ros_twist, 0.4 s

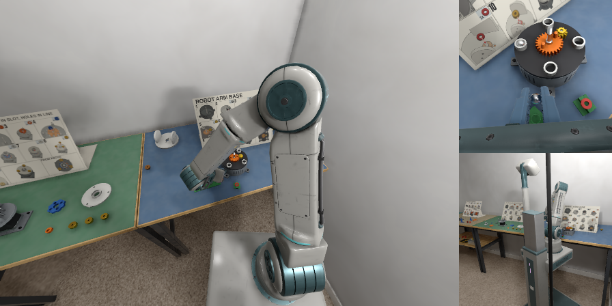R 410 215 78, 65 -26 -71, -37 -93 0, 15. Base. Head 2 48. Camera 2 153 644, 67 2 -74, 4 -100 0

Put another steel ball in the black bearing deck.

twist: {linear: {x: 0.077, y: -0.095, z: 0.026}, angular: {x: 0.00, y: 0.03, z: -0.02}}
gripper: {position: 0.012}
cmd_vel: {linear: {x: 0.000, y: 0.000}, angular: {z: 0.000}}
head: {pan: 0.00, tilt: 0.00}
